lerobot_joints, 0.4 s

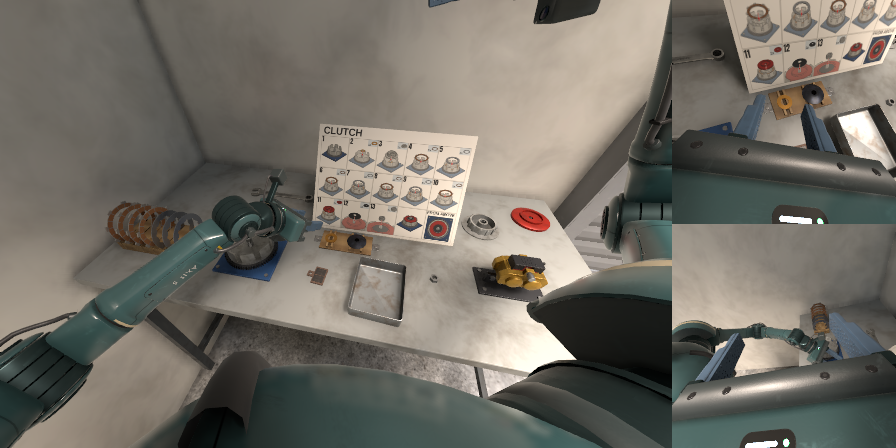R joints 56 61 5 114 -55 78 -4, 357 -231 539, 35 91 -21, 92 -37 -9, 110. L joints 53 15 -64 92 -135 51 7, 534 -107 135, 45 -66 -60, -85 -53 -5, 47. Torso joints 452. Base. Head -19 44. Camera 107 -27 534, 68 -24 -69, -33 -94 0
{"right_j1.pos": 55.8, "right_j2.pos": 60.8, "right_j3.pos": 4.8, "right_j4.pos": 114.0, "right_j5.pos": -54.7, "right_j6.pos": 78.3, "right_j7.pos": -4.2, "right_grip.pos": 100, "left_j1.pos": 53.2, "left_j2.pos": 14.5, "left_j3.pos": -64.0, "left_j4.pos": 91.7, "left_j5.pos": -134.7, "left_j6.pos": 51.3, "left_j7.pos": 7.0, "left_grip.pos": 43, "t1.pos": 452.4, "forward.pos": 0.0, "left.pos": 0.0, "turn_left.pos": 0.0, "pan.pos": -19.3, "tilt.pos": 44.0}

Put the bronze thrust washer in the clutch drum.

{"right_j1.pos": 55.9, "right_j2.pos": 60.8, "right_j3.pos": 4.8, "right_j4.pos": 114.0, "right_j5.pos": -54.7, "right_j6.pos": 78.3, "right_j7.pos": -4.2, "right_grip.pos": 100, "left_j1.pos": 53.0, "left_j2.pos": 5.9, "left_j3.pos": -66.9, "left_j4.pos": 74.5, "left_j5.pos": -129.7, "left_j6.pos": 44.8, "left_j7.pos": -1.1, "left_grip.pos": 43, "t1.pos": 452.4, "forward.pos": 0.0, "left.pos": 0.0, "turn_left.pos": 0.0, "pan.pos": -19.2, "tilt.pos": 43.9}
